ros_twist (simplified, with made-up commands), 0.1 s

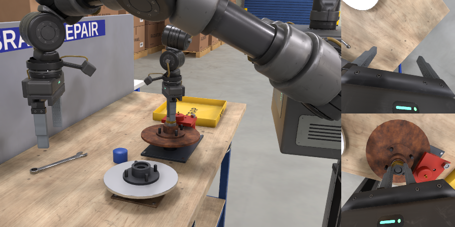R 473 -250 137, 0 0 -100, 45 -89 0, 29. L 620 313 271, 0 0 -100, -27 96 0, 110. Base. Camera 234 946 544, 19 -93 -31, -98 -21 3

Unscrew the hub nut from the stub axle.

right_twist: {linear: {x: 0.000, y: 0.000, z: 0.000}, angular: {x: 0.00, y: 0.00, z: 2.09}}
right_gripper: {position: 0.000}
left_twist: {linear: {x: 0.000, y: 0.000, z: 0.000}, angular: {x: 0.00, y: 0.00, z: 0.00}}
left_gripper: {position: 0.110}
cmd_vel: {linear: {x: 0.000, y: 0.000}, angular: {z: 0.00}}
